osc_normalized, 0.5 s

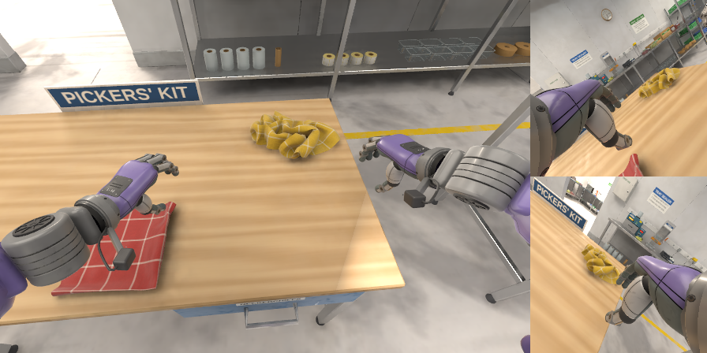R 445 -268 961, 25 5 -97, 95 17 26, 59, tips 15 10 124, 21 84 125, 4 84 125, -13 85 121. L 439 172 958, 46 -18 -87, -81 32 -49, 60, tips 15 -9 124, 21 -84 125, 4 -84 125, -13 -85 121. Base. Head -5 52. Camera 124 -7 1382, 61 -5 -79, -9 -100 0

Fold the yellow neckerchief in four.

[0.000, 0.000, 0.000, 0.000, 0.000, 0.000, -0.23, 0.000, 0.000, 0.000, 0.000, 0.000, 0.000, 0.000, 0.000, 0.000, 0.000, 0.000, 0.000, 0.000, 0.000, 0.000, 0.000, 0.000, 0.000, -0.25, 0.000, 0.000, 0.000, 0.000, 0.000, 0.000, 0.000, 0.000, 0.000, 0.000, 0.000, 0.000, 0.013, -0.291, 0.002, 0.000, 0.000]
